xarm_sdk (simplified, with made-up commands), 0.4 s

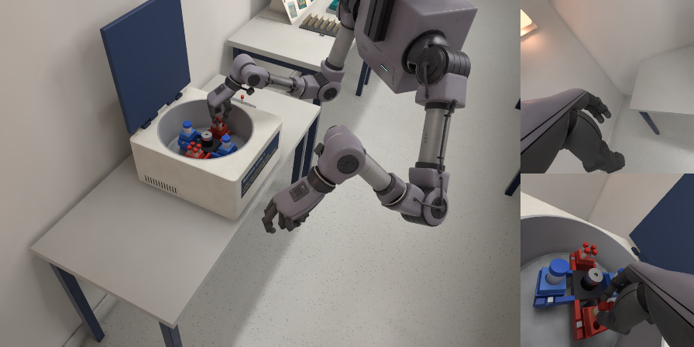R 499 -273 190, 1 0 -100, 100 9 1, 6, tips 15 31 124, 22 60 126, 5 45 63, -12 43 56, -28 40 51. L 504 400 401, 0 1 -100, -100 0 0, 62, tips 15 -8 125, 24 -85 125, 5 -85 126, -11 -40 66, -27 -38 59. Base. Camera 785 957 1183, -25 -66 -71, -95 31 4
right.set_servo_cartesian([498.8, -272.6, 189.6, 179.3, 0.0, 95.2])
right.set_gripper_position(56)
right.move_thumb(14.9, 31.1, 124.4)
right.move_index(21.5, 59.6, 125.8)
right.move_middle(5.0, 45.4, 62.9)
right.move_ring(-11.8, 42.8, 56.1)
right.move_little(-27.8, 40.2, 51.2)
left.set_servo_cartesian([503.9, 400.3, 400.5, -180.0, 0.4, -89.9])
left.set_gripper_position(545)
left.move_thumb(15.3, -8.4, 124.7)
left.move_index(23.9, -84.9, 125.5)
left.move_middle(5.0, -85.0, 125.6)
left.move_ring(-11.3, -39.8, 66.2)
left.move_little(-27.0, -37.6, 59.3)
base.move(0.0, 0.0, 0.0)

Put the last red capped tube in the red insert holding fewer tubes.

right.set_servo_cartesian([473.2, -315.4, 246.2, 179.6, 0.3, 111.0])
right.set_gripper_position(172)
right.move_thumb(14.9, 23.0, 124.4)
right.move_index(22.6, 69.2, 125.8)
right.move_middle(5.0, 45.2, 69.6)
right.move_ring(-11.8, 41.3, 60.6)
right.move_little(-27.8, 39.2, 55.2)
left.set_servo_cartesian([504.4, 399.9, 400.7, -179.9, 0.4, -89.9])
left.move_thumb(15.4, -8.3, 124.7)
left.move_index(24.2, -85.2, 125.5)
left.move_middle(5.0, -85.1, 125.7)
left.move_ring(-11.5, -39.8, 65.5)
left.move_little(-27.3, -37.7, 59.0)
